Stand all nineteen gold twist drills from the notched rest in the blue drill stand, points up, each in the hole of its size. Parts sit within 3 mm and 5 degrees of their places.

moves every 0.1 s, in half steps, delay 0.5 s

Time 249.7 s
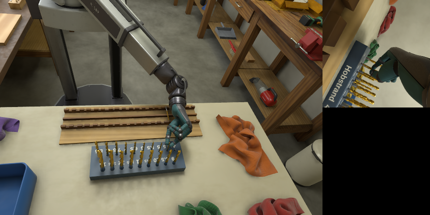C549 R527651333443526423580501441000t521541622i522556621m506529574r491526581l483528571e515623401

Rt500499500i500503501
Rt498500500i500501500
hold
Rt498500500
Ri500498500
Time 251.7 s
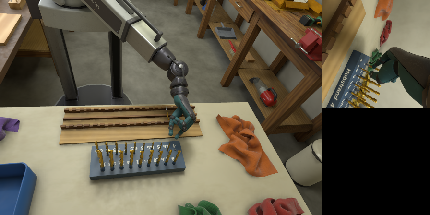C549 R531647341453551428587510451000t520537622i521560622m506529574r491526581l483528571e512608403

R494506528536488490500
R494506528538486491500
R494506526538486491500
R494510526538486491500
R494510528538486489500
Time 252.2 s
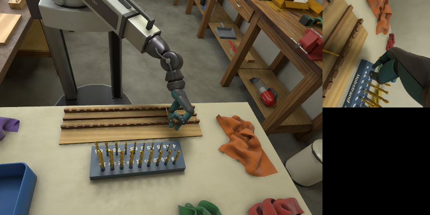C549 R532648350466575443593516467000t520537622i521560622m506529574r491526581l483528571e504597401

R494510528538486489500
R493512525538486491500
R493514525538486491500
R493516525538486491500
R493520523538486491500
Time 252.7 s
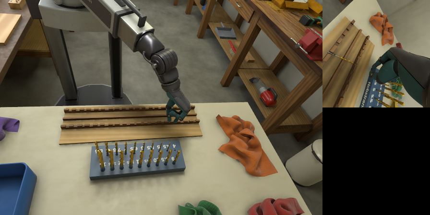C549 R531650358479592467597517484000t520537622i521560622m506529574r491526581l483528571e498593394

R492522521537486493500
R494522515537486493500
R495520507537488493500
R497518501533490493500
R497512497524492494500
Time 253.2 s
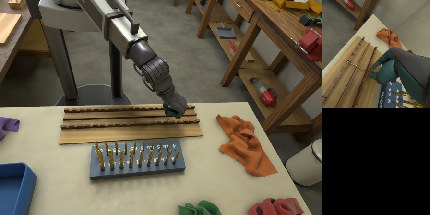C549 R530654367490599496599510501000t520537622i521560622m506529574r491526581l483528571e493594384

R497506497512494496500
hold
R498500499502500501500
hold
hold
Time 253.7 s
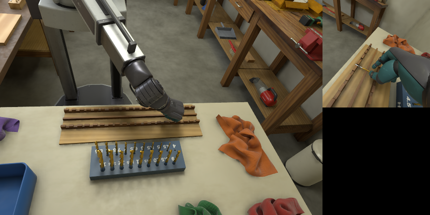C549 R530659371495597525599501513000t520537622i521560622m506529574r491526581l483528571e491603371

R495506496500506500500
R494512493500510500500
R493518495498512499500
R495522496498510499500
R497520497500506500500
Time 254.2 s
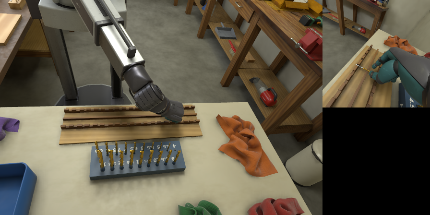C549 R530659371496596529599500515000t520537622i521560622m506529574r491526581l483528571e491605368

R499512497
R498506499
R498502499
hold
hold
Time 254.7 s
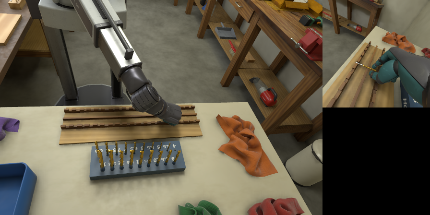C549 R529663370498596528600500507000t520537622i521560622m506529574r491526581l483528571e489608370

Rt500505499i500496499
hold
Ri500496499
Ri500496499
Rt499502500
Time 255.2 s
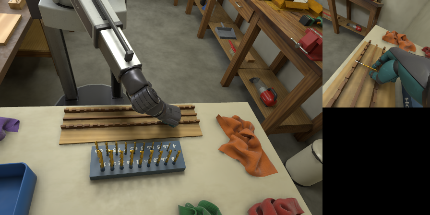C549 R529665370498596528600500507000t520537622i521560622m506529574r491526581l483528571e489609370

Rt500504499i499496499
Rt501505499i499496499
Rt501506498
Rt501505498
Rt501504498
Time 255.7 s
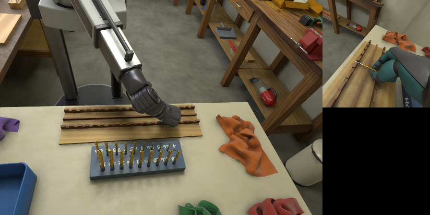C549 R529665370498596528600500507000t520540622i522557622m506529574r491526581l483528571e489609370

hold
hold
hold
R498498499
R498496499
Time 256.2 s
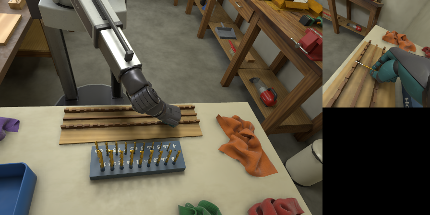C549 R529664370498596528600500507000t520540622i521556621m506529574r491526581l483528571e489609370

R498492499
R499484497
R499478497
R498474499
R498474499
R498482499
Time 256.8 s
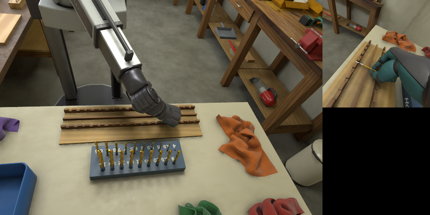C549 R529664370498596528600500507000t520540622i521556621m506529574r491526581l483528571e489609370

hold
hold
hold
R499494497490504503500
R500488496481508505500
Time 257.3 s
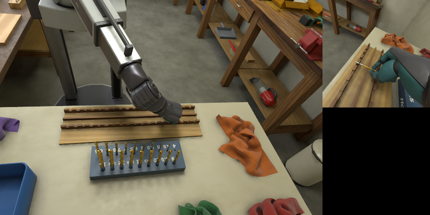C549 R529659370498596528600500507000t520540622i521556621m506529574r491526581l483528571e489604370

R501482485471512508500
R505480476466512510500
R507480471463512512500
R508480469462514511500
R508480469464514510500
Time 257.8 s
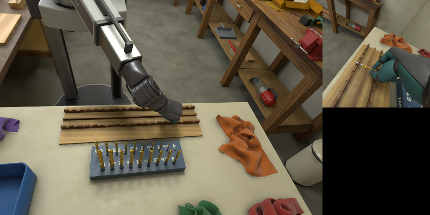C549 R529657370497597524600502505000t520540622i521556621m506529574r491526581l483528571e489603371

R508482467463514512500
R508482467463514512500
R510482468462514511500
R510482468462514511500
R510482469463514512500
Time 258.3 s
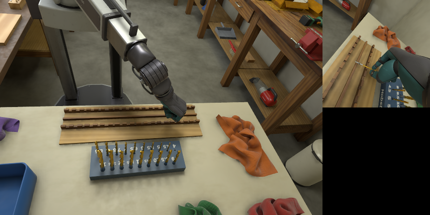C549 R530653362489599495599511492000t520540622i521556621m506529574r491526581l483528571e492594381

R510482468463514512500
R512484468463512512500
R512484470463512512500
R512484470462514511500
R512482468462514511500
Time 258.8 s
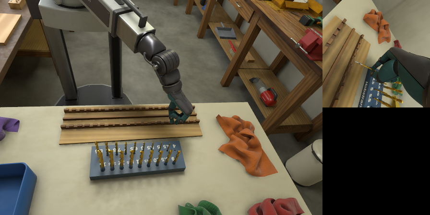C549 R532648353477591465596515475000t520540622i521556621m506529574r491526581l483528571e499591390

R512484468463514512500
R510486468463514512500
R510488468463514512500
R509492471463514512500
R509498478463512512500
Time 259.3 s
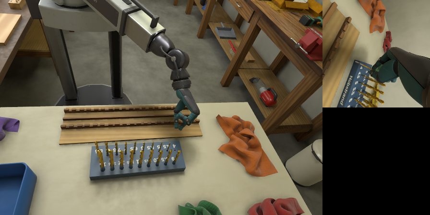C549 R535643345464575444591514461000t520540622i521556621m506529574r491526581l483528571e508593397

R504504484469510509500
R502504490476508508500
hold
R499502497495502502500
hold
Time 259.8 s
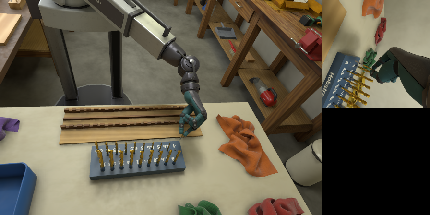C549 R538638336449546428583507445000t520540622i521556621m506529574r491526581l483528571e519601400

hold
R493504497497500501500
R487510495494500500500
R483520494491500501500
R485526494492500503500
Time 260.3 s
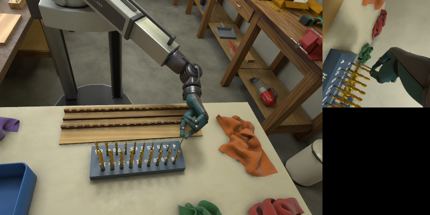C549 R538638335443533424580502440000t520540622i521556621m506529574r491526581l483528571e524609401

R489530496495500502500
R495528496497500501500
R497518497
R498512499
R498506499
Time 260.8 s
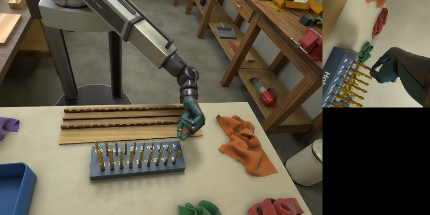C549 R536641334443529423580500440000t520540622i521556621m506529574r491526581l483528571e522613401

hold
hold
R499506497
R499514497499500502500
R498518499
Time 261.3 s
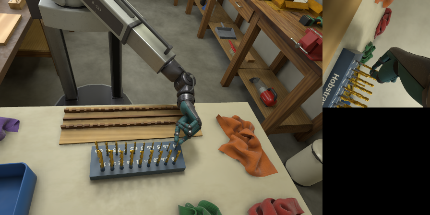C549 R535646334443526422580499440000t520540622i521556621m506529574r491526581l483528571e522619401

R500520500
R501516498502500501500
R499512497
hold
hold
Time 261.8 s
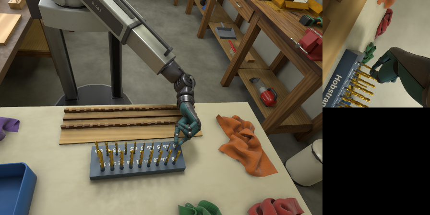C549 R535648334442526422580500440000t520540622i521556621m506529574r491526581l483528571e522621401

hold
Rt502495500i499502500
Rt504495500
Rt504495500
Rt500495501i500502501
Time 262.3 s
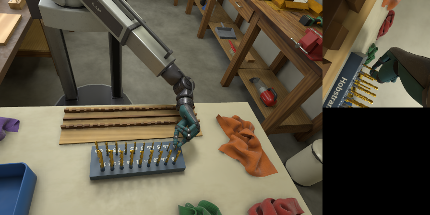C549 R535651334442526423580501440000t520540622i521556621m506529574r491526581l483528571e522624401

Rt497498501
Ri501502500
Rt497501500
Ri501502501
hold
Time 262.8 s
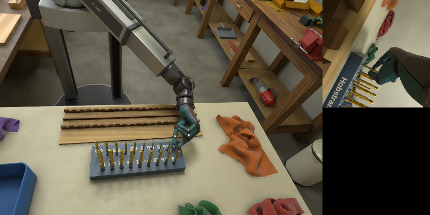C549 R535651334442526423580501440000t524535622i520557622m506529574r491526581l483528571e522624401

hold
R507494509i500502501
R519482524
R531460542
R539436554
R538416551
R533412543
